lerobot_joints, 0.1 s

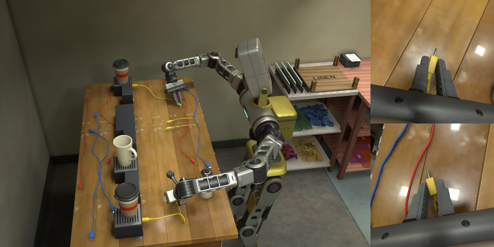R joints 108 66 -103 88 -48 94 -89, 411 -293 1116, -22 53 -82, 92 38 0, 15. L joints 117 58 -126 58 -37 82 -84, 522 400 1116, 15 -55 -82, -96 -27 0, 13. Torso joints 474. Base. Camera 643 1544 2411, -11 -78 -61, -99 14 0
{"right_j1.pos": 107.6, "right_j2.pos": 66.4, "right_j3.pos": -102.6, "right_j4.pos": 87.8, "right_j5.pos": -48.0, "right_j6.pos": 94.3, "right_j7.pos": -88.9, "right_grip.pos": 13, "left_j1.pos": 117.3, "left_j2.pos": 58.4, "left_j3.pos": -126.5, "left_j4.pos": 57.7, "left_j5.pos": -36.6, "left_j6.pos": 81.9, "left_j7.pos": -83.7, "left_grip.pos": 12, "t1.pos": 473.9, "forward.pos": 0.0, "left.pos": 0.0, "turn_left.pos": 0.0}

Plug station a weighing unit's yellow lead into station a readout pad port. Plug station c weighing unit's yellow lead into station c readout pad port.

{"right_j1.pos": 107.6, "right_j2.pos": 66.3, "right_j3.pos": -102.6, "right_j4.pos": 87.7, "right_j5.pos": -48.0, "right_j6.pos": 94.3, "right_j7.pos": -88.9, "right_grip.pos": 0, "left_j1.pos": 117.2, "left_j2.pos": 58.4, "left_j3.pos": -126.5, "left_j4.pos": 57.5, "left_j5.pos": -36.6, "left_j6.pos": 81.9, "left_j7.pos": -83.9, "left_grip.pos": 0, "t1.pos": 473.8, "forward.pos": 0.0, "left.pos": 0.0, "turn_left.pos": 0.0}
